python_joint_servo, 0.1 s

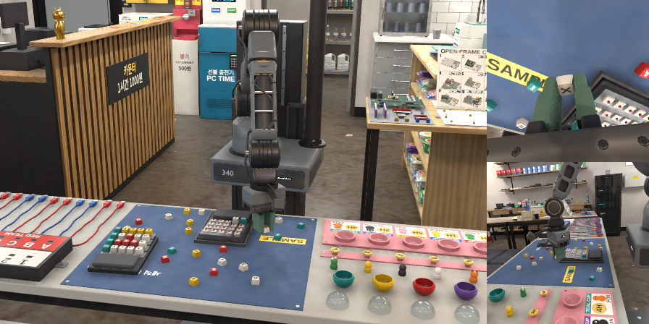R joints -18 37 114 0 28 -26, 450 130 58, 1 0 -100, 69 -72 0, 17. Torso joints 462. Base. Camera 1700 434 651, -91 -26 -31, -28 96 0
arm.servo_j([-0.321, 0.640, 1.997, 0.005, 0.497, -0.449])
arm.gripper.move(0.017)
torso.move(0.462)
base.move(0.000, 0.000, 0.000)

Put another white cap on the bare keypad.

arm.servo_j([-0.217, 0.549, 2.169, -0.006, 0.423, -0.910])
arm.gripper.move(0.013)
